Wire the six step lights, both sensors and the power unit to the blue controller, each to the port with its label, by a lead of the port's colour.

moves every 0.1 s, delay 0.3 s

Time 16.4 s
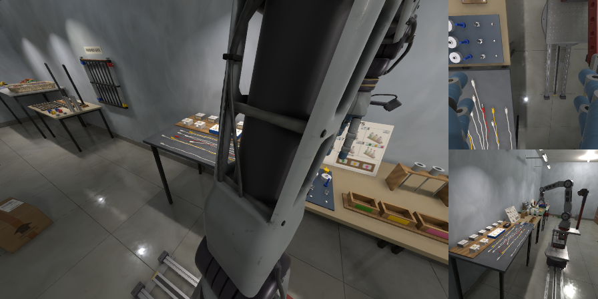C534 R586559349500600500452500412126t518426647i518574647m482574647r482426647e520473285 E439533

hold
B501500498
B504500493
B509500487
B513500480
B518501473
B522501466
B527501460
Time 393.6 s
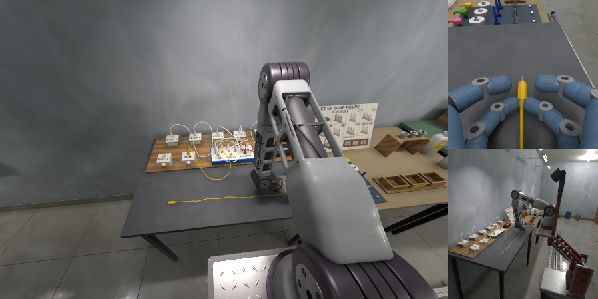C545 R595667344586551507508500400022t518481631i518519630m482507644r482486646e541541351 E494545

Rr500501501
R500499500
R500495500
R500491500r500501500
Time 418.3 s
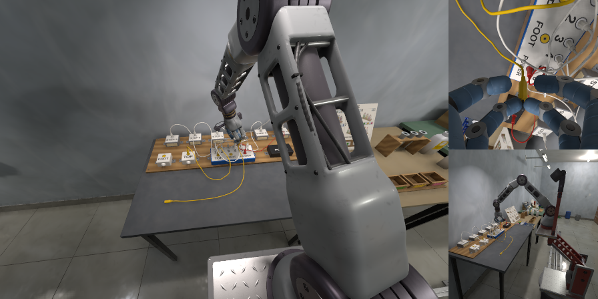C545 R521624394524597501454511588023t518481631i518519630m482508644r482490644e529501324 E494545

R525498487492501517500
R526507485492501517500
R526513482493502517500
R526520481493504516500
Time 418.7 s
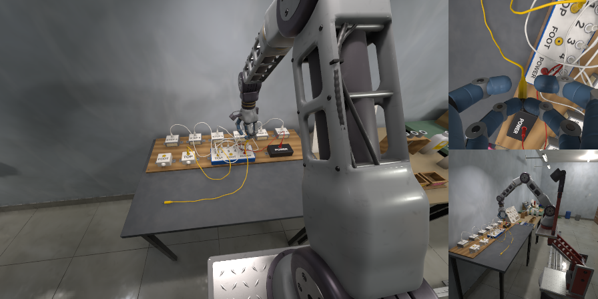C545 R532618389499599487453511587023t518481631i518519630m482508644r482490644e543497323 E494545

R526523479493505516500
R524527478493505516500
R523529476494506516500
R521532474494508516500
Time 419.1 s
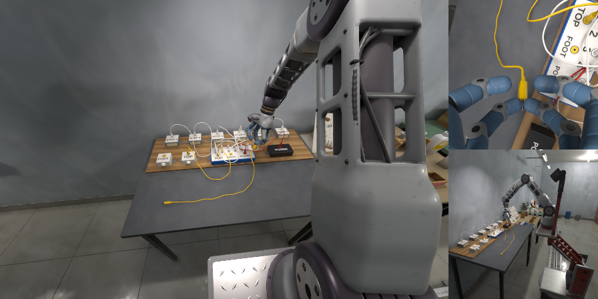C545 R542624381474594478454508588023t518481631i518519630m482508644r482490644e556501327 E494545

R520532473495509515500
R518531472496509515500
R517530472497510515500
R515529473498511515500
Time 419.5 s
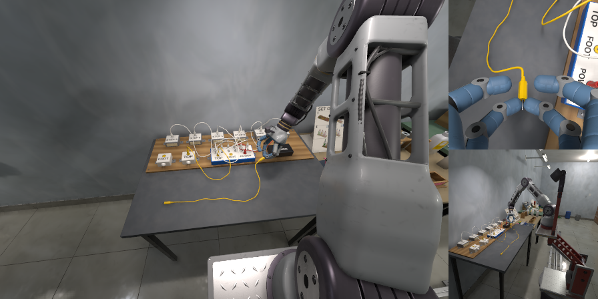C545 R551637370450582474462506592023t518481631i518519630m482508644r482491644e572511332 E494545

R513527475498511514500
R511528477499511513500
R509529481501510511500
R506527486501508507500
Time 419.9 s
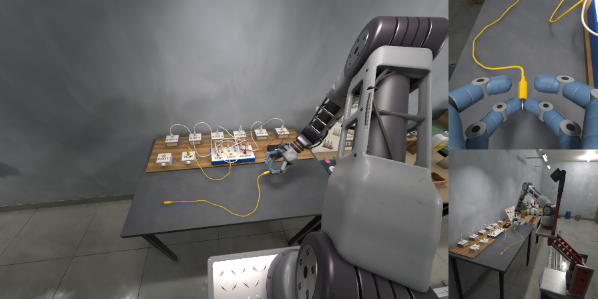C545 R558649359429567480476503597023t518481631i518519630m482508644r482491644e589523334 E494545

R503524492500505504500
R501520497
R501516499
R500509500
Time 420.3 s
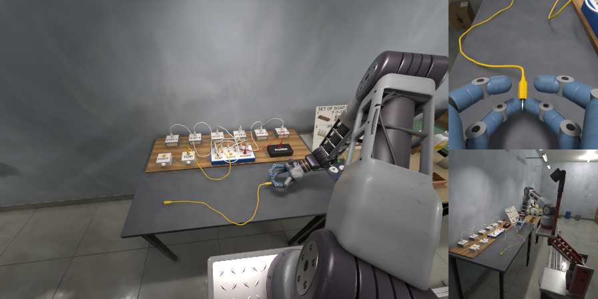C545 R561661352418556491489500599023t518481631i518519630m482508644r482491644e600536335 E494545

R500503500
hold
hold
Rm500508500r500492500
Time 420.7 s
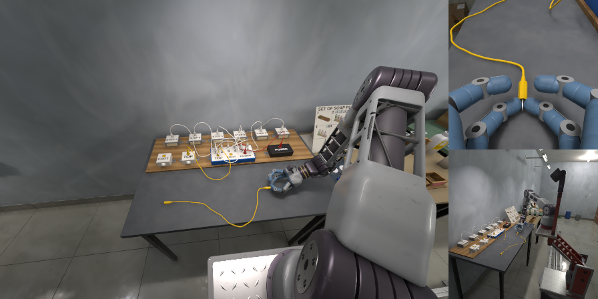C545 R561667351417556491489500599023t518481631i518519630m482508644r482491644e601540336 E494545

Rm500511499r500489499
Rm500511498r500490498
Rm500506501r500495501
Rm500499503r500502502
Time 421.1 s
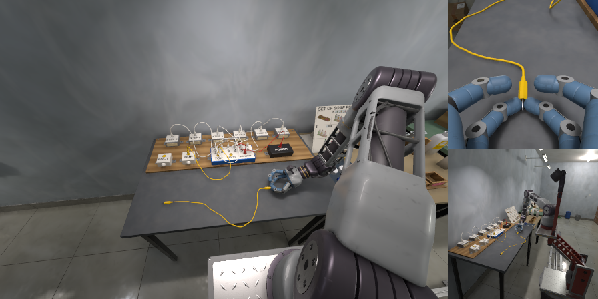C545 R561667351418556491489500599023t518481631i518519630m482509643r482489644e601540336 E494545

Rm500495503r500505503
Rm500495502r500505502
Rm500497501
hold
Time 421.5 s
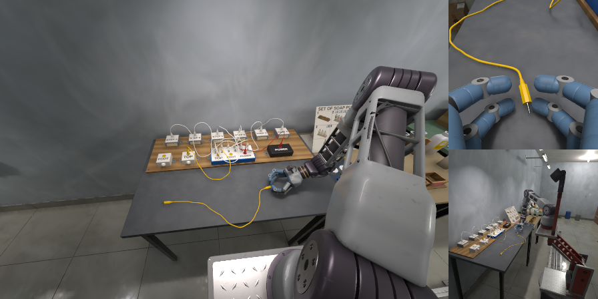C545 R561666351418556491489500599023t518481631i518519630m482517645r482482645e601540336 E494545

hold
hold
hold
R498491500500500501500
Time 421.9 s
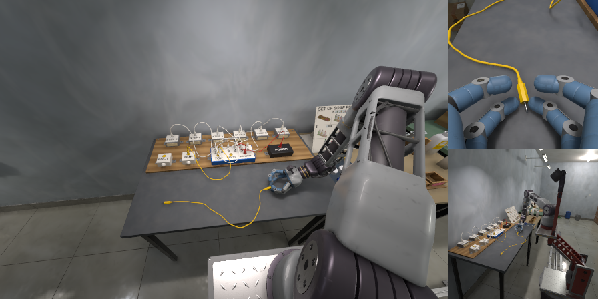C545 R561666351418556491489500599022t518481631i518519630m482513646r482486646e601540336 E494545

R493481500
R481475501500501502500
R467474502499502503500
R457478502498502503500
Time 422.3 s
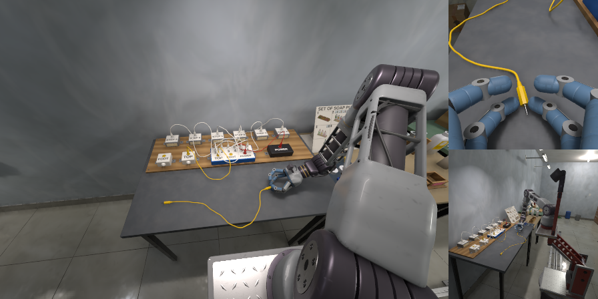C545 R560663351417555491489500599022t518481631i518519630m482513646r482487646e600537335 E494545

R452483500498502504500
R450485498498502504500
R449486496498502503500
R449487494498502503500
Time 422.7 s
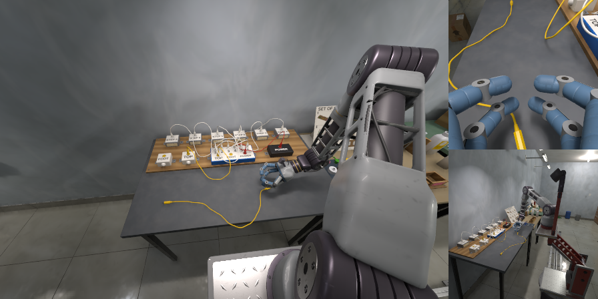C545 R543653352415551492492502600022t518481631i518519630m482513646r482487646e588529337 E494545

R449488493498502503500
R449490492498501502500
R449493491498501501500
R449495492498501501500
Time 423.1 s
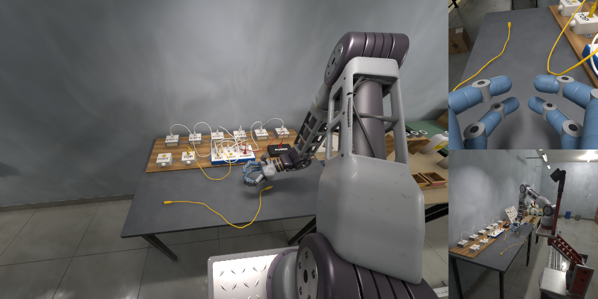C545 R520647349412548493495505600022t518481631i518519630m482513646r482487646e572524340 E494545

R448497492
R448500492500500500500
R448502492501499499500
R448504493
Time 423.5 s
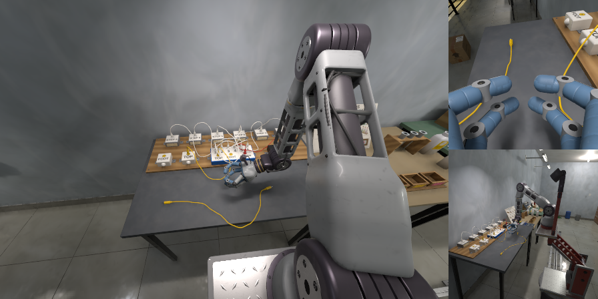C545 R497645346412547493496507600022t518481631i518519630m482513646r482487646e553521342 E494545

R448506492502498499500
R449507491503498499500
R449507489503498500500
R450508487503498500500
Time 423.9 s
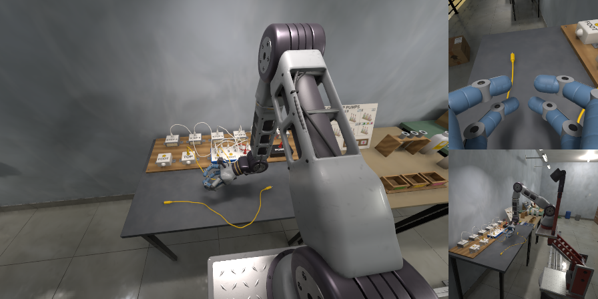C545 R474646342413548492494506600022t518481631i518519630m482513646r482487646e531522341 E494545

R452509485503498500500
R458512484502498500500
R466516485502499500500
R478519490501499500500
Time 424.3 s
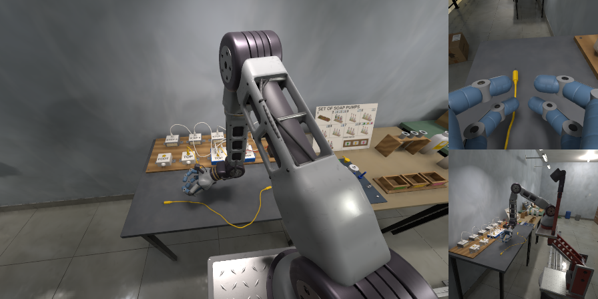C545 R453650336413549491490502600022t518481631i518519630m482513646r482487646e510525336 E494545

R490519495
R497512499
R500504499
hold
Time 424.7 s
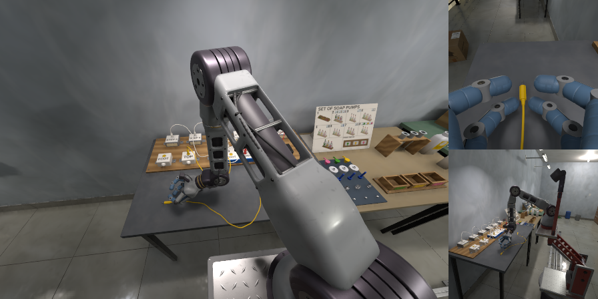C545 R442658331414549490488500599022t518481631i518519630m482513646r482487646e499532335 E494545

hold
R496505500
R492510500501499499500
R491513500
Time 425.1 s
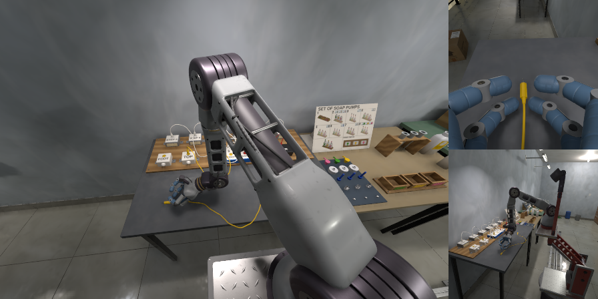C545 R442659331414549490489500599022t518481631i518519630m482513646r482487646e499533335 E494545

R493513499
R495513500
R497510500
R498506500
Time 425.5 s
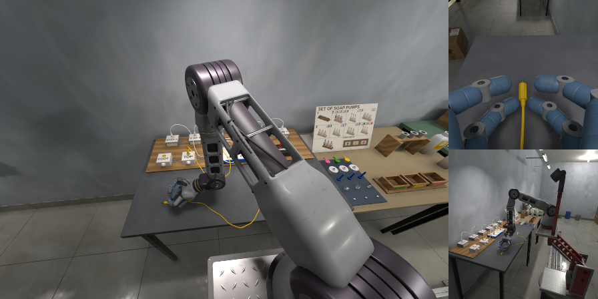C545 R439664331414550489488499599022t518481631i518519630m482513646r482487646e495538335 E494545

R497502499
hold
R499500500r500501501
hold
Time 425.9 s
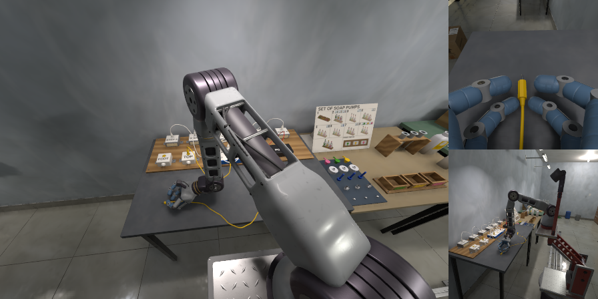C545 R438667331414550490488500599022t518481631i518519630m482513646r482487646e494541335 E494545

hold
hold
Rm500498500r500498499
Rm500495500r500507499
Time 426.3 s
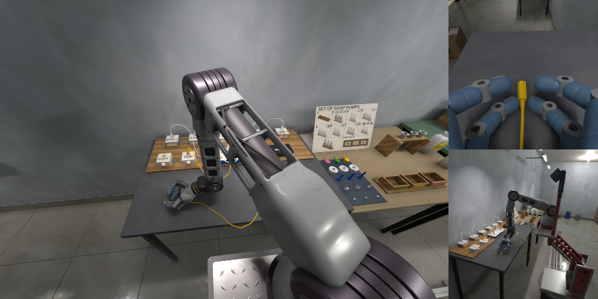C545 R437667331414550490488499599022t518481631i518519630m482513646r482487647e494541335 E494545

Rr500512498
Rr500512499
Rm500496500r500511499
Rm500493499r500509498
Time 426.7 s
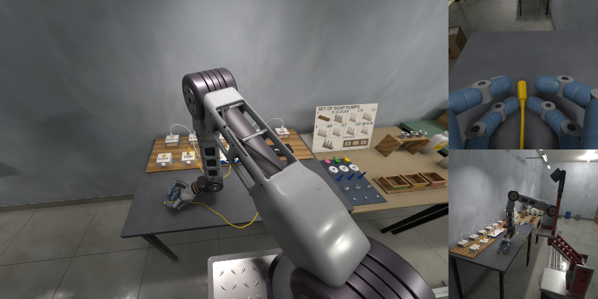C545 R437667331414550490488500599022t518481631i518519630m482511647r482491647e494541335 E494545

Rm500489498r500507497
Rm500485496r500505496
Rm500483494r500500497
Rm500481491r500497497
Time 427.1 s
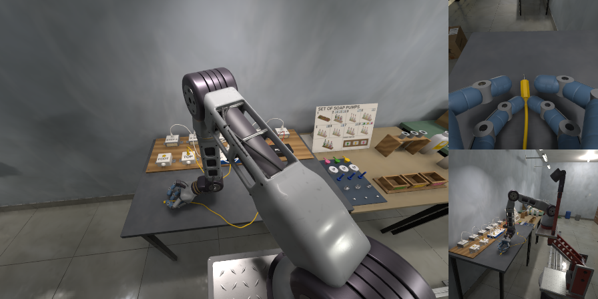C545 R437667331414550490488499599022t518481631i518519630m482512648r482494648e494541335 E494545

Rm500485492
hold
hold
hold
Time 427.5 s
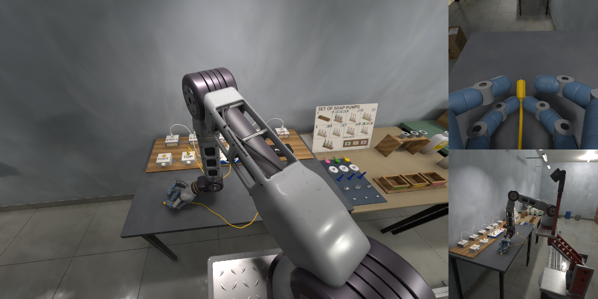C545 R437667331414550490488499599022t518481631i518519630m482503646r482485647e494541335 E494545

Rm500492493r500520491
Rm500491493
hold
Rm500487493r500514494
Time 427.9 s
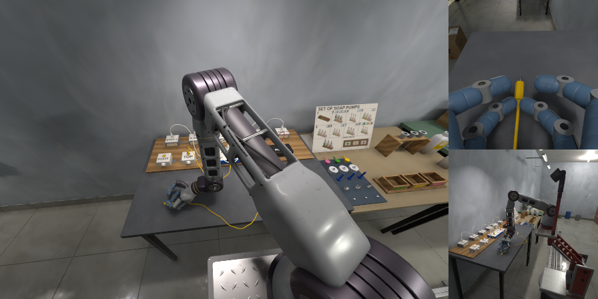C545 R437667331414550490488499599023t518481631i518519630m482502645r482485646e494541335 E494545

hold
hold
Rm500486492
hold
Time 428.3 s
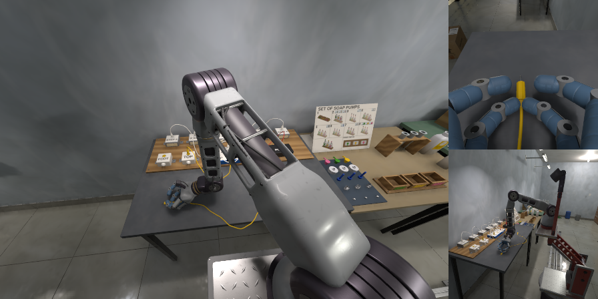C545 R437667331414550490488499599023t518481631i518519630m482505644r482488645e494541335 E494545

hold
Rm500487492r500518491
Rr500519490
hold
Rm500486491r500518491
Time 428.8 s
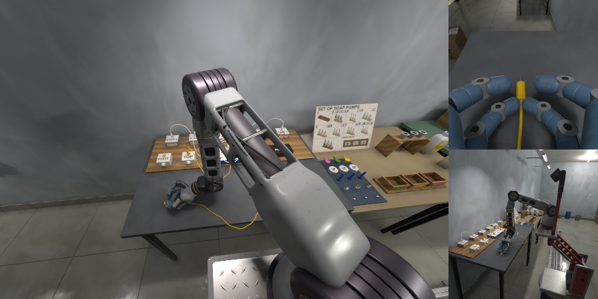C545 R437667331414550490488499599023t518481631i518519630m482506644r482488645e494541335 E494545

hold
hold
Rm500484492r500517492
hold
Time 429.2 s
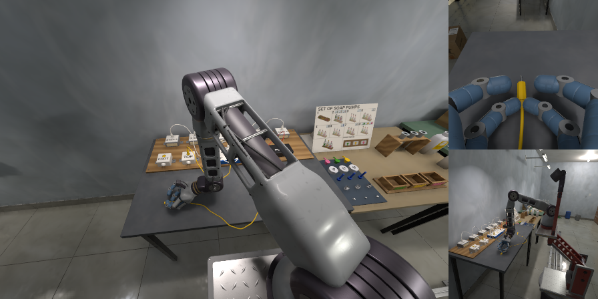C545 R437667331414550490488499599023t518481631i518519630m482507644r482489644e494541335 E494545

hold
R500494500
R500487500
R500479500
R500475500
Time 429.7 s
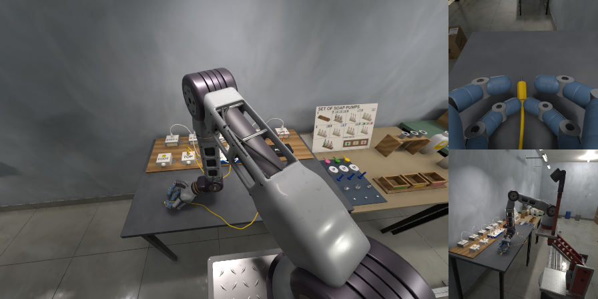C545 R437667331414550490488500599023t518481631i518519630m482507644r482490644e494540335 E494545

R500477500
R500484500
R500492500
hold
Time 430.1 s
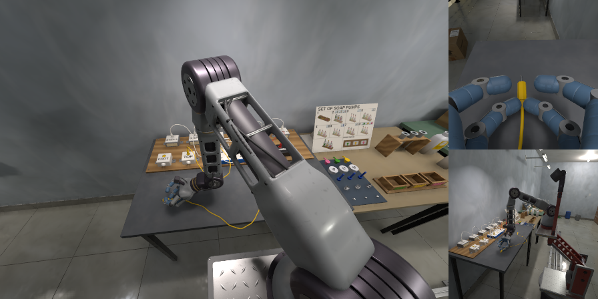C545 R437657331414550490488499599023t518481631i518519630m482507644r482490644e496531332 E494545

hold
hold
R498498503504498498500
R497497506508497495500
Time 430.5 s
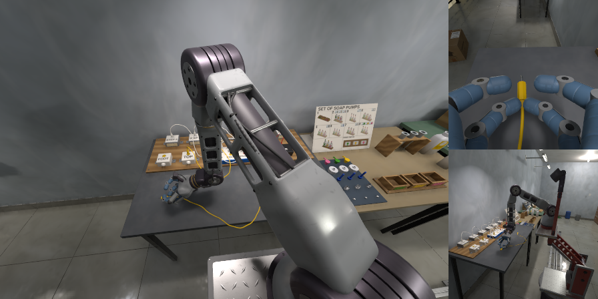C545 R437654331414550490488500599023t518481631i518519630m482507644r482490644e496529331 E494545

R495495509511496492500
R495495511514496490500
R495493513515495490500
R495493514515495490500
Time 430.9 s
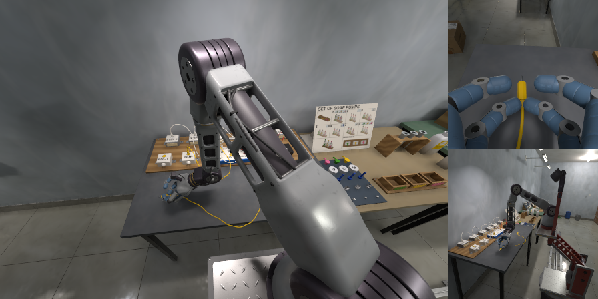C545 R436653333418557492483490598023t518481631i518519630m482507644r482490644e496524328 E494545

R495492516515495490500
R494492516515495489500
R494492518514496489500
R494492519514496489500
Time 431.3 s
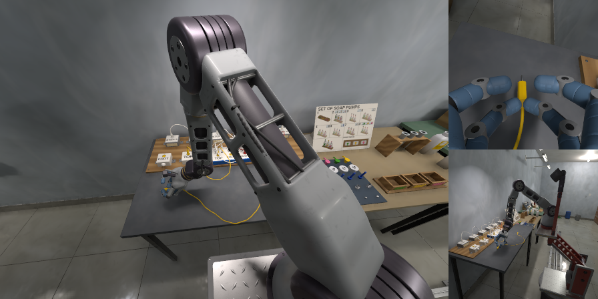C545 R434651340428569500473472592023t518481631i518519630m482507644r482490644e495516321 E494545

R495492521514496488500
R494491523514496488500
R493491524514496488500
R492491526514496487500
